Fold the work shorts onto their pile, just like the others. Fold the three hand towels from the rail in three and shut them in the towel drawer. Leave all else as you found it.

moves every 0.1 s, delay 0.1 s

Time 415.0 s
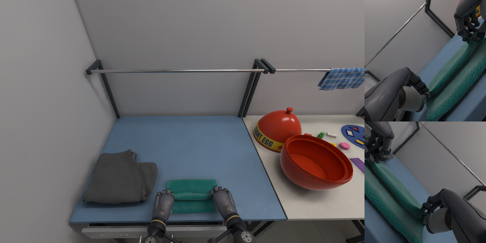C542 R538684323495581559469443576000t518546621i523560626m503558625r487553622l472554609e578632208 L487684321501581558475557422000t516455621i516439626m503444625r487449622l472448609e431635215 E500542

hold
R500500500
L499499500
hold
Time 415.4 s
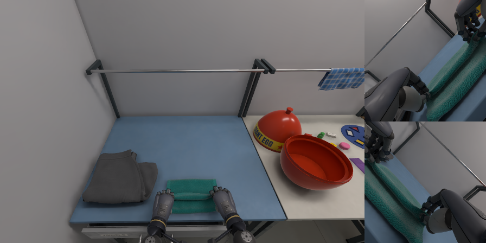C542 R538684323495581559469443576000t518546621i523560626m503558625r487553622l472554609e578632208 L487684321501581558475557422000t516455621i516439626m503444625r487449622l472448609e431635215 E500542

R499499500t500519491i497481493m501492497 Lt502481491i504519493m501508496
R499498501499500500500t500515493i497484494m501493497 L501499500499500500500t501487495i504515495m501506498
R498497501498500500500t500513494i498485494l500501500 L502498500498500500500t501489496i503514495m501505498r500499500l500499500
R497497500497500500500t499504499i500490497m500497499r500503500l500503500 L503497500498500500500t498497499i501510497m501501499r500496500l500496500
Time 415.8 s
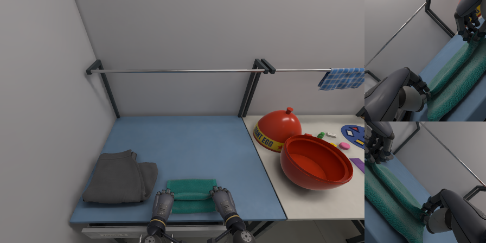C542 R538684323495581558469443576000t518546621i521561626m504558625r487553622l472554609e581632210 L487684321501581558475557422000t517455622i518439626m503445625r487449622l472448609e431635215 E500542

R497497499497500500500t498491503i500498499m500502500r500508500l499508500 L502496499497500500500t497509502i501502499m500495500r500490500l500491500
R497497498497500499500t498487503i500501499m500504500r500508499l499509500 L502496499496500500500t496513502i501499499m500493500r500490500l500493500
R498497498496500500500t497483503i499504499m501507500r500508499l501508500 L501497498496500499500t496516502i500495499m500490500r500492499l500491500
R499498499494500502500t498485501i500506500m500507500r500507500l501507500 L500498498495500497500r500493500l500493500
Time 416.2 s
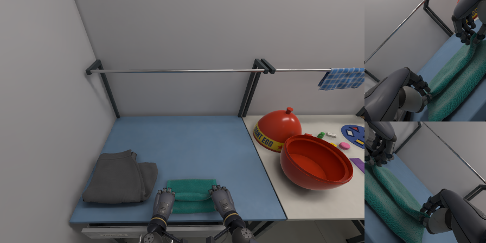C542 R536683323495584554469447579007t516538624i521560625m504560625r487559622l472561609e589630215 L488683320501584554475552419006t516462623i521441625m504441625r487441622l472440609e430635215 E500542

R500498498493500504500t499491500i500506500m500506500r500507501l501506500 L500499498494500496500t500507500i500494500m500494500r500493500l501492500
R500498497493500505500i500504500m500504500r500506501l500506500 L501498497493500496500t500504500i500495500m500496500r500494500l500493500
R500498496493500504500t501497500i500506500m500505500r500507500l500507500 L500498496493500496500t500506500i500493500m500494500r500493500l500492500
R500498495493500503500t501497500i500505500m500505500l500506500 L500497495494500496500t500505500
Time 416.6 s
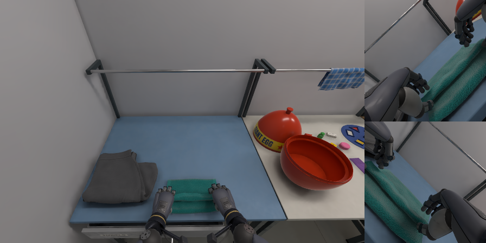C542 R536682322491588546472453584027t514525624i521567625m504567625r487567622l473569609e597627220 L488682319505588546477546414025t515473624i521433625m504433625r487433622l473431609e427635217 E500542

R499497495494500502500t501494500i500507500m500507500r500507500l500507500 L500497495494499497500t500507500i500494500m500493500r500493500l500493500
R499497494495500501500t500494500i500506500m500506500l500505500 L501497495495500499500t500506500i500495500r500494500l500495500
R500496494495500499500t500494500i500506500m500506500r500506500l500506500 L502496494495500501500t500507500i500493500m500493500r500493500l500493500
R499495494495500498500t500494500i500506500m500506500r500506500l500506500 L502495493495500501500t500506500i500494500m500494500r500494500l500494500
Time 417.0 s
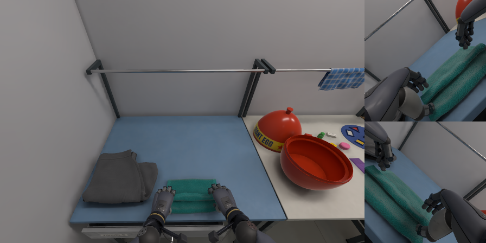C542 R536681319488592538473460588038t515521624i521573625m504574625r487574622l473576609e602625224 L489681317509592539480540411038t515479624i521427625m504427625r487426622l472424609e424634219 E500542

R499495494496500499500t500494500i500506500m500506500r500506500l500506500 L502495494496500501500t500506500i500494500m500494500r500494500l500494500
R499496494t500495500r500505500 L501496495497500500500
R499497497499500500500 L500498497498500500500
Rr500501500 L500499499
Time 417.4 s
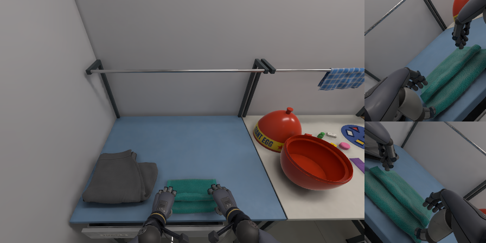C542 R535679316490594533472466590054t515513624i521581625m504581625r487582622l473584610e605623226 L490679314508594533479534408054t514487624i521419625m504419625r487418622l472416609e422634220 E500542

hold
R500500500
hold
R500500501499500499500 L500500501499500500500
R501499504497499499500 L499500504497501501500
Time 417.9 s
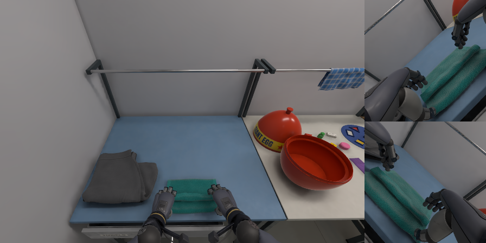C542 R535679316490594532472467590056t515512624i521582625m504582625r487583622l473584609e605623226 L490679313507594532479533408055t514488624i521418625m504418625r487417622l472415609e422634220 E500542

R501499508495498498500t500501500i500499500m500499500r500499500l500499500 L498500508495502502500t501499500i500501500m500501500r500501500l500501500
R502500510493497497500 L498500511494503502500
R502500511492496497500t500503500r500498500l500498500 L498500512492504502500t501496500r500502500l500502500
R502500512491496497500t500509500i500496500m500498500r500498500 L498499512491504503500t500492499i500503500m500501500r500502500
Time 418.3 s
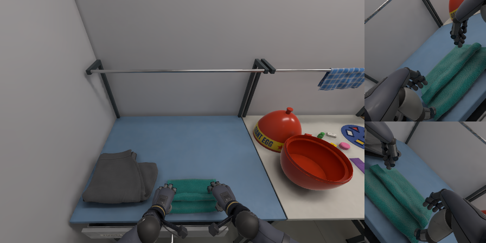C542 R536679319492597525469474591055t515512624i521581625m504581625r487582622l473584610e608621234 L489679316506596526476526407054t515487624i521419625m504419625r487418622l472416610e420634226 E500542

R502500512490496496500t500503500i500498500m500499500r500497500l500498500 L498499512490504504500t500497500i500501500r500502500l500502500
R502500512489495495500t501510499i500494500m500496500r500498500 L498500513488505504500t500492499i500505500m500503500r500502500
R502500510488495495500t500498500i500499500m500498500 L499500512487505503500t500503500i500501500m500502500
R501500508487495495500t500497500 L499500509487505504500
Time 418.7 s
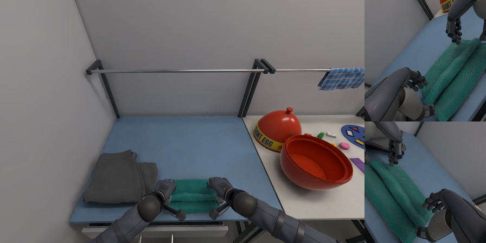C542 R537679324498600508461492592043t515520624i521577625m504579625r487579622l473581610e610618247 L488679322502600507467507406044t515480624i521422625m504421625r487420622l472419610e418633240 E500542

R500501506488496496500 L500501506488504504500t500505501
R499503504489498496500i500501500 L501503504489502503500
R499505502490499496500 L501506502490501503500
R498508501491500496500 L501508502491500504500
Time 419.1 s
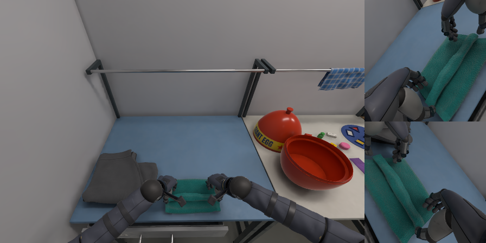C542 R537680325505599490456511589048t515516624i521578625m504578625r487579622l473581610e609615259 L488680323496599489463489408049t515485625i521422625m504421625r487421622l472419610e420632251 E500542

R499509502492500496500 L501508502491500504500
R499507502492500496500e491499516 L501506502492500503500
R499503499494500497500 L501504499494500502500
R499500496497500498500 L500501495497500502500
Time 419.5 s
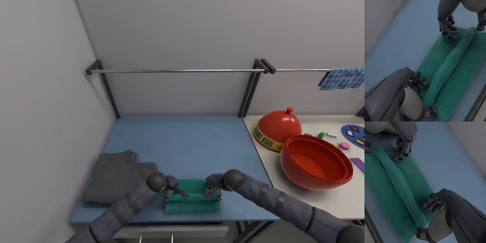C542 R537683325511597477457525587048t515516624i521578625m504578625r487579622l473581610e604615265 L488683324491597477464475410049t515485625i521422625m504421625r487421622l472419610e424631257 E500542

R500500491 L500500490
R500499486 L500499486
R501499484500500500500 L501499485500500500500
R501500483499500500500 L501500484499500500500
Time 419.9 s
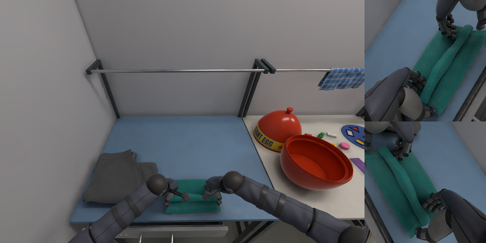C542 R537683322512596476458527587048t515516624i521578625m504578625r487579622l473581610e605615265 L488683320490596475464473411049t515485625i521422625m504421625r487421622l472419610e424632256 E500542

R501500484 L500500484
R500499485 L500499485
R500499486 L500499485
R500499486 L501499486
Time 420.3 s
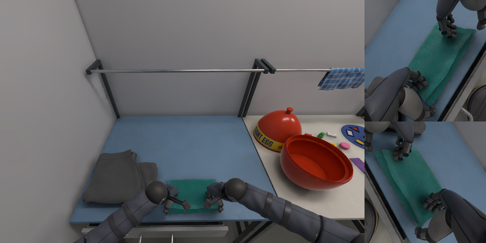C542 R537683314512596475458527586048t515516624i521578625m504578625r487579622l473581610e607615261 L488683312490596474464472411049t515485625i521422625m504421625r487421622l472419610e423633251 E500542

R501499486 L501499487
R501498487 L501499487
R500498487501500501500 L500498487501500500500
R501498487503500501500 L500497486503500499500e491499489
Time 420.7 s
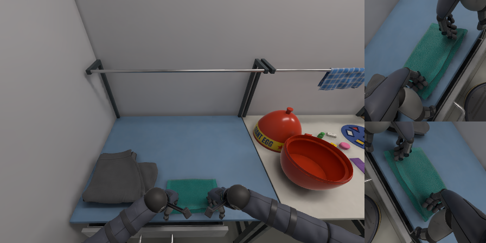C542 R538683308512596475458527586048t515516624i521578625m504578625r487579622l473581610e609615257 L489683306490596475464473411049t515485625i521422625m504421625r487421622l472419610e421633247 E500542

R501496487504500502500 L500495487505500498500
R501494488505500503500 L499494488505500498500
R501493490505500502500 L500494490505500498500
R500493491504500502500 L500494491504500498500
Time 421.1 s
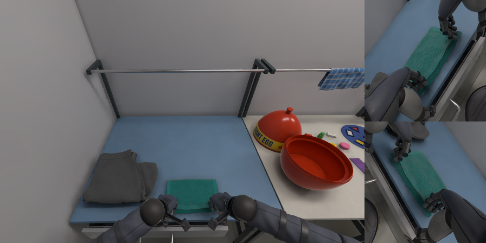C542 R538681303509598482457520588048t515515624i521578625m504578625r487579622l473581610e613613252 L489680301492598481463480409049t515485625i521422625m504421625r487421622l472419610e417633242 E500542

R500494493503500502500 L500494493503500498500
R500495495503500501500 L500495495503500499500
R501497496502500501500 L500496496
L500498498501500500500
